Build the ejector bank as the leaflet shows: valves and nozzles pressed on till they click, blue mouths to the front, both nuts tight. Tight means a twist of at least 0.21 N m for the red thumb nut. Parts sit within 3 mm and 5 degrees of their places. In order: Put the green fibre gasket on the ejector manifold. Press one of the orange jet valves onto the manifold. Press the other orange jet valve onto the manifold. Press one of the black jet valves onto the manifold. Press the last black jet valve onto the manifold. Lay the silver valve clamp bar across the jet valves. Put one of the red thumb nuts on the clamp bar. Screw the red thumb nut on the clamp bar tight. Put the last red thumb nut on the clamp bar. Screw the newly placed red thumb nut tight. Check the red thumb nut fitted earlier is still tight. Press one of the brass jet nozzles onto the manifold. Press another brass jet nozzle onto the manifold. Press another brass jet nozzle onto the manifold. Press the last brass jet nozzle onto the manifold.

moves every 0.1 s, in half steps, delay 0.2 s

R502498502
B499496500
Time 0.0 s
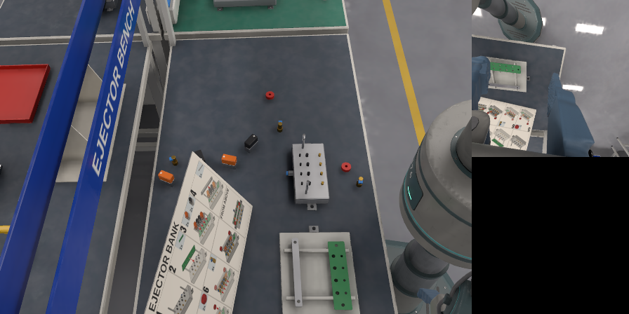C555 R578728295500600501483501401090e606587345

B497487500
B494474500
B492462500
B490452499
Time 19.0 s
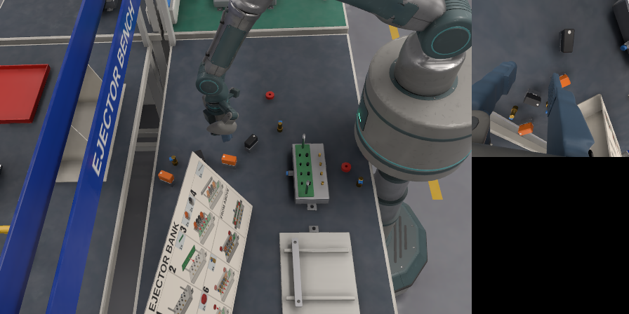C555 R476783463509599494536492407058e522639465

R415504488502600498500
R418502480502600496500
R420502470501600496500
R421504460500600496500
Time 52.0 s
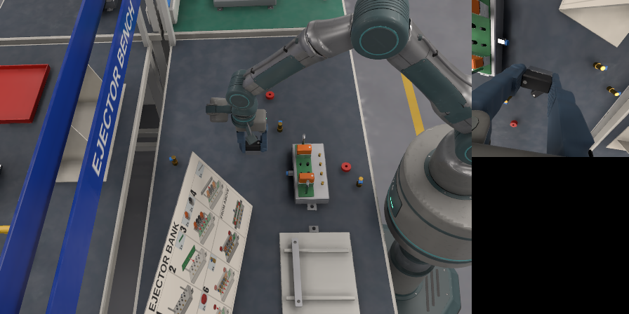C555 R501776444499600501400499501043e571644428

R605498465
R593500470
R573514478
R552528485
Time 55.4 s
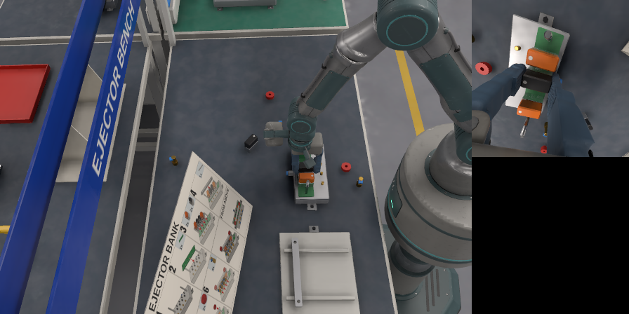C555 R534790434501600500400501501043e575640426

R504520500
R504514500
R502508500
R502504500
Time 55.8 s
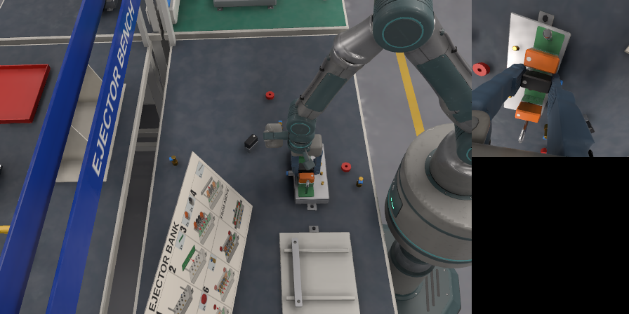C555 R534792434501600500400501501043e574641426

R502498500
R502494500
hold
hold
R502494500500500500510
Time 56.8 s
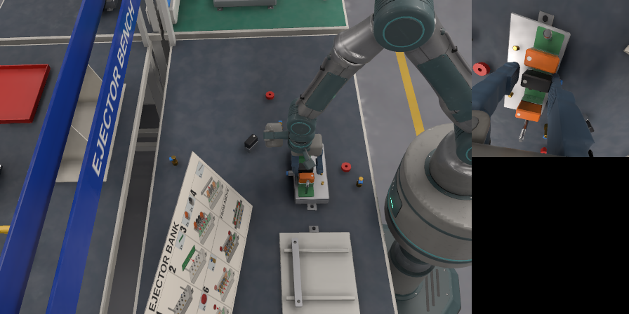C555 R534791434501600500400501501053e574641426

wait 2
R500488498
R500472498
R500448500
R496432504500496502505
R482444514500484502500
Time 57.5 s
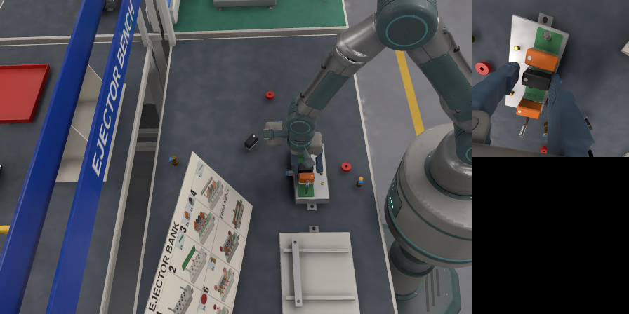C555 R534787434501600500400501501053e579638425

R464470526500470500500
R439498544500460500500
R420514560500454500500
R410520569500452500500
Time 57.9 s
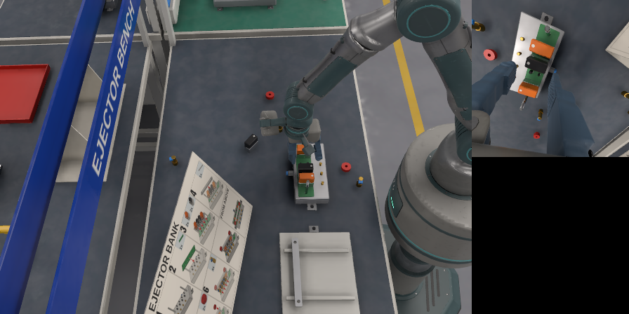C555 R528778438501600500401501485058e580637427

R409520570502452501500
R414518565501452503500
R424518558501452503500
R441518546501454503500
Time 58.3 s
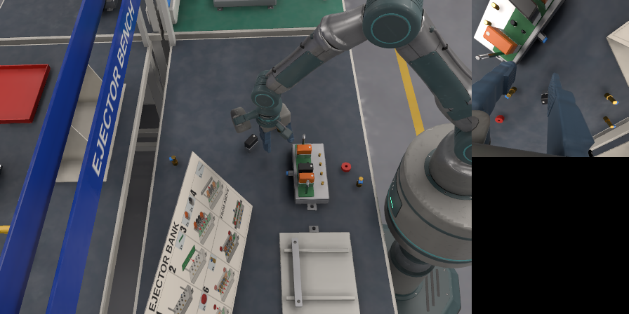C555 R508783453502600500413502451058e567649435

R459518531500460503500
R478512515500474503500
R491508505501488501500
R500504500501496501500
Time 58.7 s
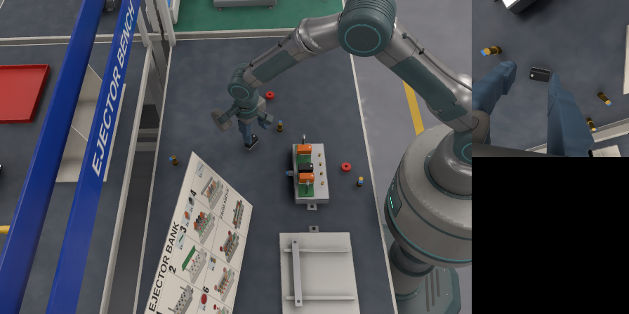C555 R496787462501600500433501426058e561657439

hold
R502498499
hold
hold
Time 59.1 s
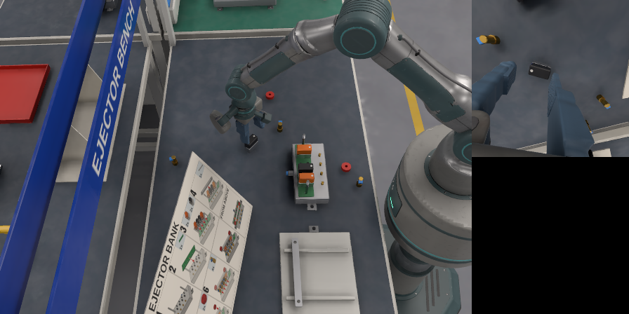C555 R495788463501600500435500424058e561658440

R500508497
R500520497
R500532497
R502538499500498503500
R502538499
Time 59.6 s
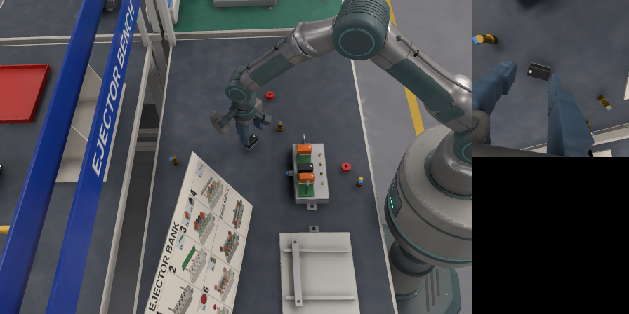C555 R495792462501600500435501424058e559661440

R503532500
R503522500
R504514502
hold
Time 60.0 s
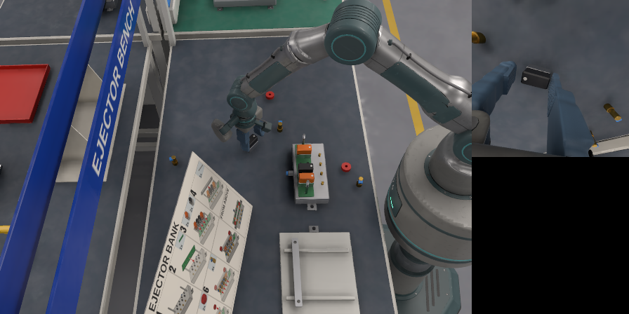C555 R495800462500600500436500423058e556665441

R503500500
hold
R502498499500500500475
hold
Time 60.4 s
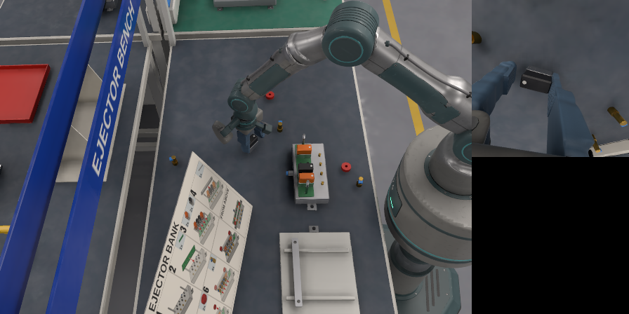C555 R495801463499600500436500423058e556665442

hold
hold
hold
hold
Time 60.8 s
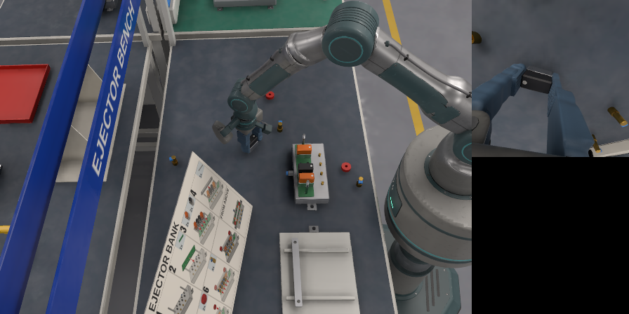C555 R495801463500600500436500423043e556666442

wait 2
R502488499
R505474496500502500500
R515444493500512500500
R529418485500522500500
R552402471501534499500
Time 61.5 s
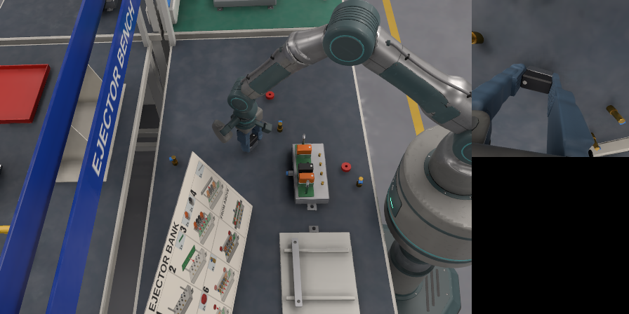C555 R496798463500600500435500424043e559661441

R576400459500544497500
R590408452500548497500
R596424450500548497500
R596454449499548497500
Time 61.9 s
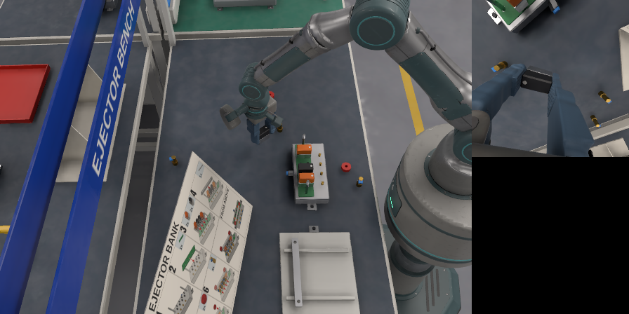C555 R508778456499600501416499445043e575642433

R590482451499550497500
R573506462499548497500
R554524472499544498500
R533548483498534498500
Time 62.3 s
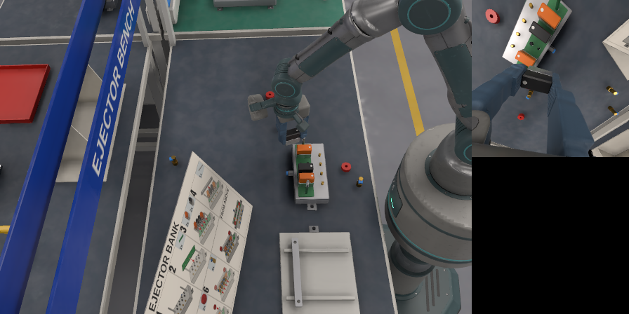C555 R528770446499600501402500480043e588632427

R519566489500520498500
R508566496500508500500
R504552498
R502532500
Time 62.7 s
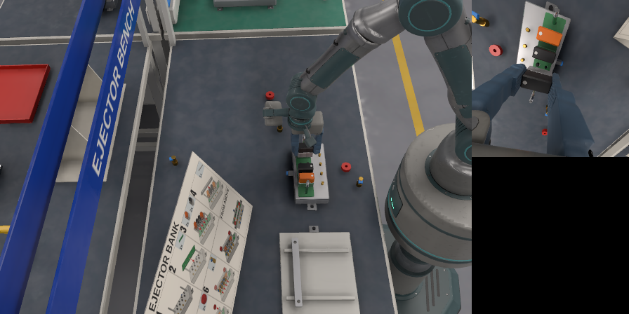C555 R534781442501600500400501501043e581637429

R502514500
hold
R502498500
hold
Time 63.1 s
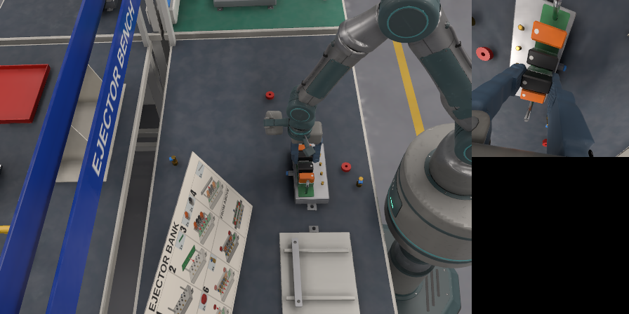C555 R534788442500600500400500501043e577639430

hold
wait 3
R502498500500502500500
R502500500
R502504500
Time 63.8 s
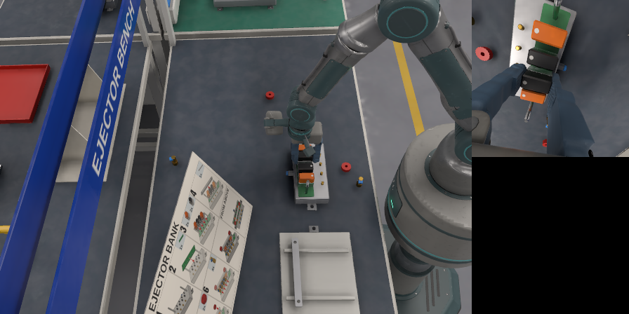C555 R534788442500600500400500501043e577639430

R502504500
R502504500
R502506500
R502508500
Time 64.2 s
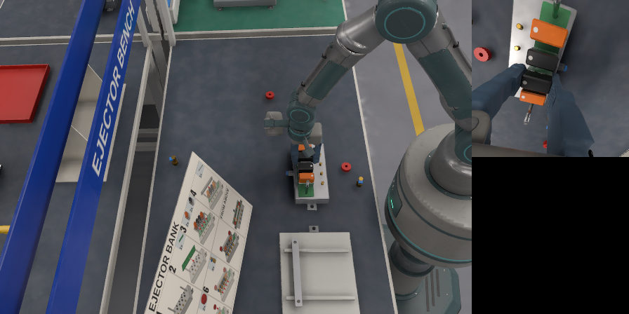C555 R534789443500600500400500502043e576640430

R502512498
R502516498
R502520500
R502520500
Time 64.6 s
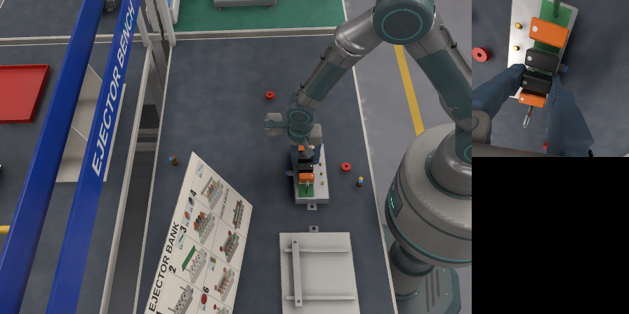C555 R534791443501600500400501502043e575641431

R502514500
R502510500
R502504498
R500500498
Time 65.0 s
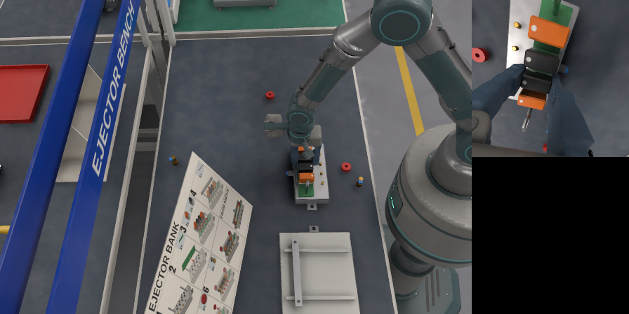C555 R534792443501600500400501502043e574642431

R500496498
R500494500
hold
hold
R500494500500500500510
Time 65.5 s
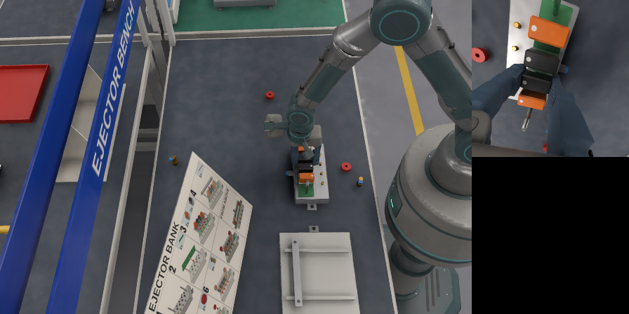C555 R534792443501600500400501502043e574642431

hold
hold
hold
hold
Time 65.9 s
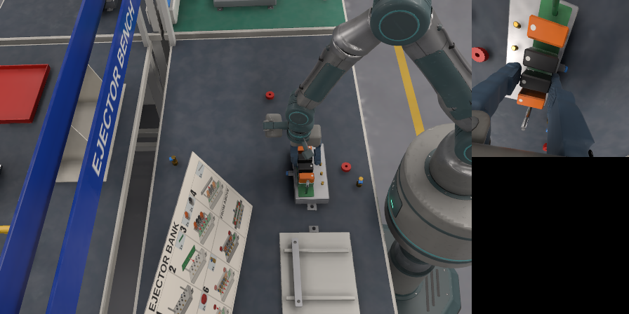C555 R534791443501600500400501502053e575642431

hold
R502488498
R500474498
R500446498500498500500
R500422494500490502479
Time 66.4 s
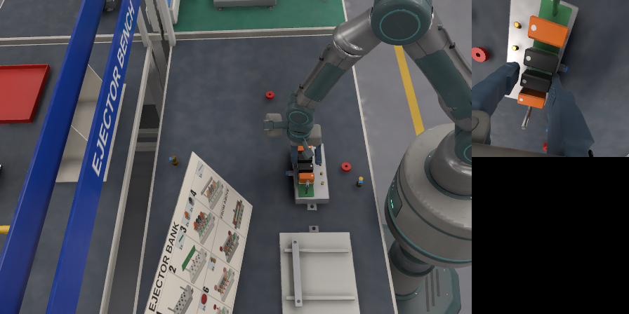C555 R534790443501600500400501502053e576640430

R502414476500464502500
R500422454500438504500
R497448423498414504500
R496474401497400503500
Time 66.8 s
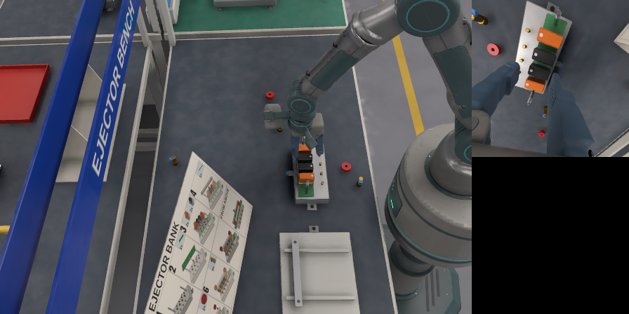C555 R533774439499600500401500483043e589631424

R496492388496394505500
R498496381493392503500
R499498381493392501500
R499500380491394501500
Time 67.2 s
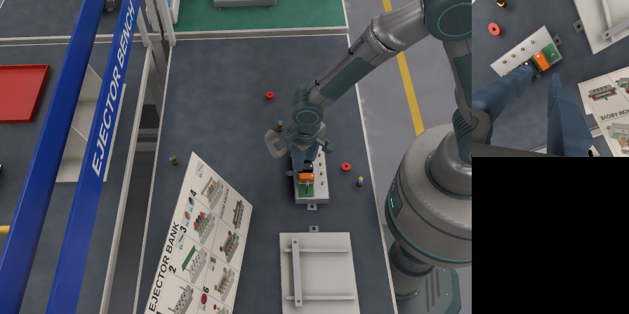C555 R532769418497600497440496420032e592629415

R499500382489394500500
R500500382490394500500
R501500384492392498500
R501502384492392497500
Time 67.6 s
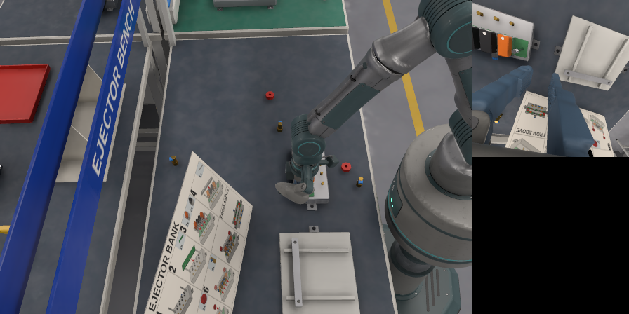C555 R532769392502600492516492402032e589631405

R500510392491394494500
R502524406493396493500
R502548429494400494500
R502566452497410495500
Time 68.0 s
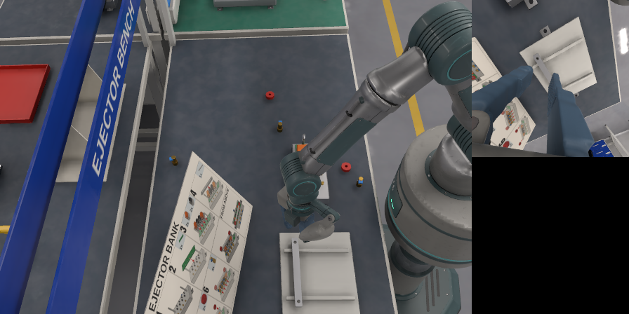C555 R531771368512599493582486444032e582637392

R503566474498440496500
R504554491498472499500
R502534502498490500500
R500516502
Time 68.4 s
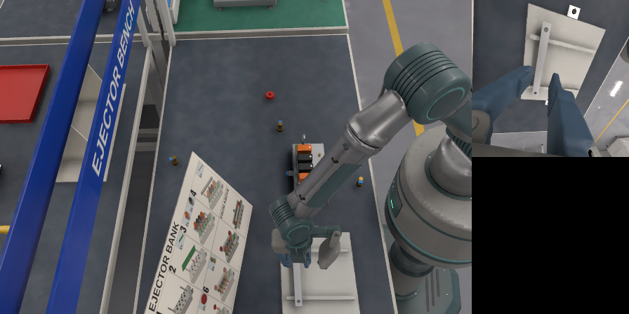C555 R531784359518598500598482496032e573646384

R502504500
hold
R502498502
hold
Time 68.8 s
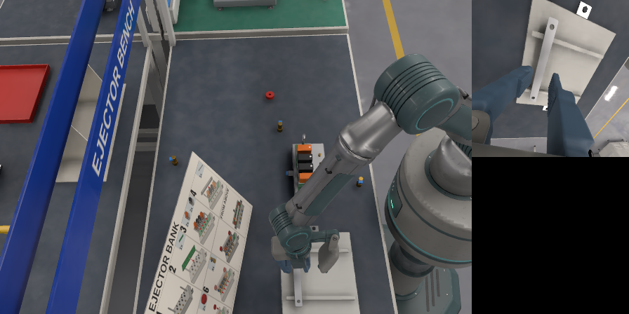C555 R531788359518598500598482499032e572648383

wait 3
R503496504
hold
hold
R502498502
hold
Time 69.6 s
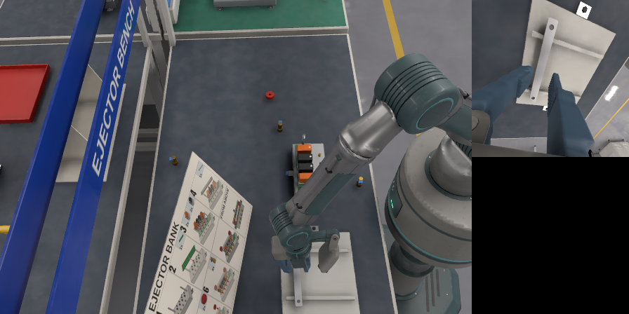C555 R531788359518598500598482499032e572648383

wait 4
R501500504
R499502506
R499510506
R501516504
R500526502498500502500
R500534502
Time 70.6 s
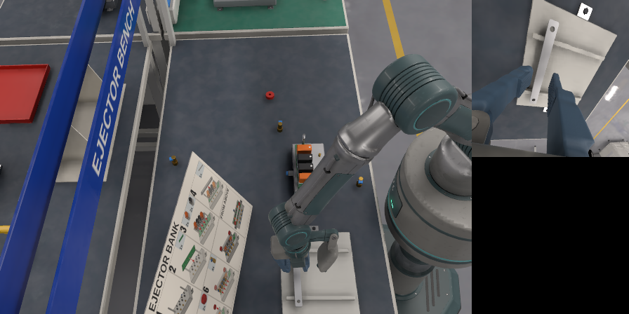C555 R531790360518598500598482499032e570649383

R503534504
R500528502
R500520502500500500500
R500514500
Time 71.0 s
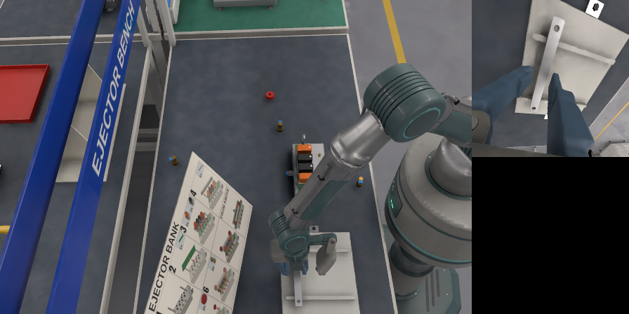C555 R531797360517599500598483499032e567654381

R500506502
R500500502
R502498502
R502498502500500500476
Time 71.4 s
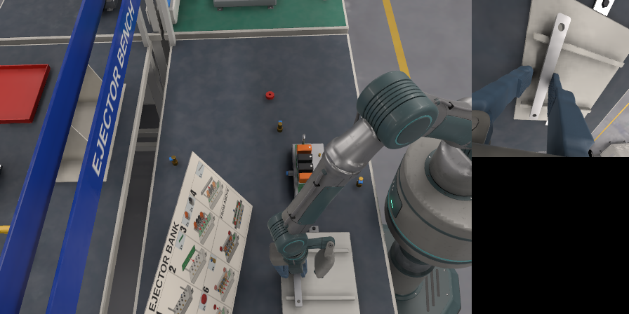C555 R530800360517598500598483499032e565655381

hold
hold
hold
hold
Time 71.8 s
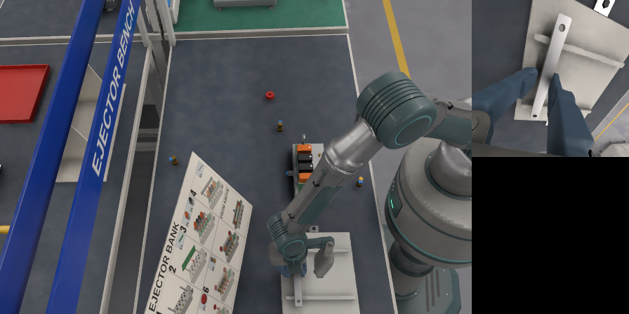C555 R530800360518598500598482499017e565655381

hold
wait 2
R502488502
R503472504
R504444514
